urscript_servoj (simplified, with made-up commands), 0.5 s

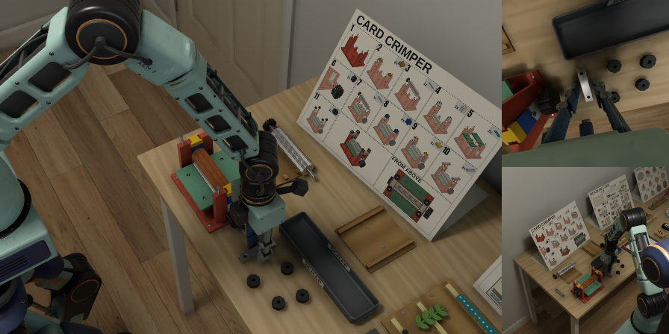R joints 27 43 -3 108 4 29 -31, 442 -232 24, 0 0 -100, -3 -100 0, 32. Torso joints 376. Base. Camera 63 -766 1104, 35 51 -78, 83 -56 1
servoj([0.4717, 0.7466, -0.0502, 1.8810, 0.0681, 0.5096, -0.5355])
rq_move(195)
set_torso([0.376])
set_base([0.000, 0.000, 0.0000])

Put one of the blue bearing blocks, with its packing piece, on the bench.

servoj([0.4622, 0.6120, -0.0604, 1.8934, 0.0574, 0.6300, -0.5254])
rq_move(186)
set_base([0.000, 0.000, 0.0003])
